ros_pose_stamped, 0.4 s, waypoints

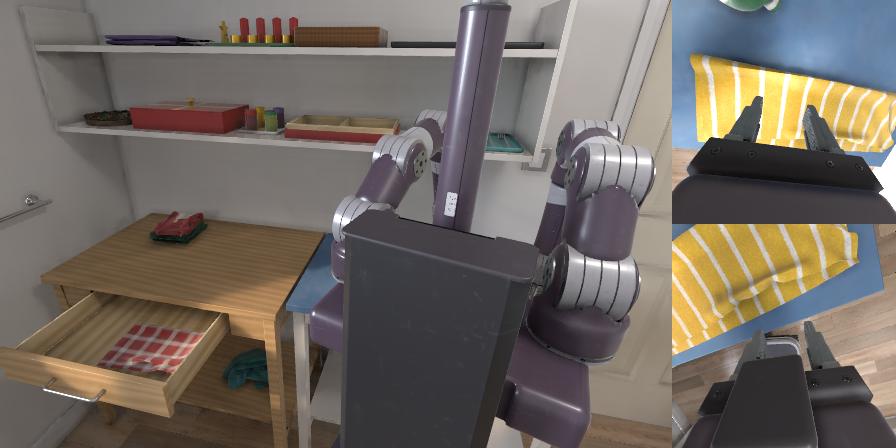R 419 -134 908, 35 5 -93, 11 -99 -1, 55. L 519 117 919, 26 -2 -97, 35 -93 11, 57. Base. Camera -543 -93 1537, 79 45 -42, 50 -86 1
right_pose: {position: {x: 0.4186, y: -0.1344, z: 0.9081}, orientation: {x: -0.982, y: -0.053, z: -0.181, w: 0.015}}
right_gripper: {position: 0.0554}
left_pose: {position: {x: 0.5191, y: 0.1170, z: 0.9185}, orientation: {x: 0.974, y: 0.184, z: 0.125, w: 0.033}}
left_gripper: {position: 0.0573}
base: {forward: 0.0000, left: 0.0000, turn_left: 0.000}

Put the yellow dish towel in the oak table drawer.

right_pose: {position: {x: 0.4482, y: -0.0350, z: 0.8523}, orientation: {x: -0.982, y: -0.162, z: -0.095, w: 0.021}}
left_pose: {position: {x: 0.5782, y: 0.0485, z: 0.8531}, orientation: {x: 0.981, y: 0.175, z: 0.079, w: 0.004}}
base: {forward: 0.0000, left: 0.0001, turn_left: 0.000}
